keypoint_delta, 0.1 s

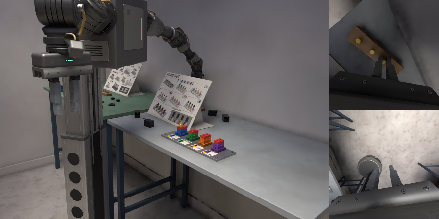R -211 161 591, 0 100 1, -65 0 -76, 28. L 222 467 1879, 1 100 0, 100 -1 -10, 11. Base. Camera 503, 1 26 97, 100 -2 0

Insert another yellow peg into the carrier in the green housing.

R500500500 L500488500490500501511500499 B500500500
